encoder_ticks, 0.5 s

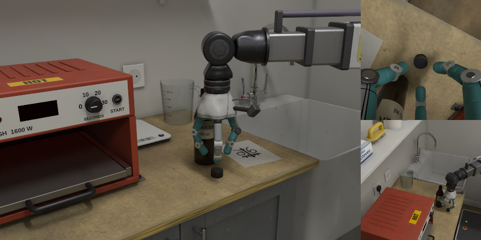R joints -56 56 60 0 -90 -28, 362 461 62, 0 0 -100, 10 99 0, 46, tips 0 -31 147, 27 15 146, -27 15 147. Torso joints 724. Camera -254 979 401, 79 -53 -31, -56 -82 -2
1412,56,60,2048,1027,1726,46,0,-31,147,27,15,146,-27,15,147,724

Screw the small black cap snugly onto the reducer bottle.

1413,56,60,2048,1027,1726,46,0,-31,147,27,15,146,-27,16,147,676
